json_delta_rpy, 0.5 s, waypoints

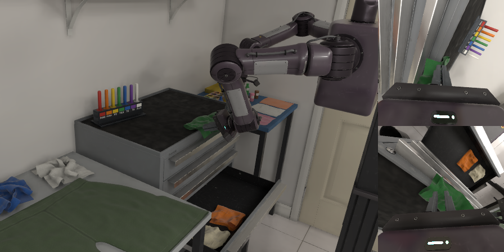R 530 -101 1020, 16 16 -97, -75 67 -1, 16. L 524 105 991, 90 -7 -43, 43 31 85, 2. Base. Camera -98 1261 1545, 48 -79 -39, -84 -54 7

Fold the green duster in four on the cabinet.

{"right": {"position": {"x": 16.4, "y": 6.5, "z": 3.6}, "rotation": {"roll": 3.3, "pitch": -1.8, "yaw": 20.6}, "grip": 0.09}, "left": {"position": {"x": 0.4, "y": 0.1, "z": -0.1}, "grip": 0.00}}
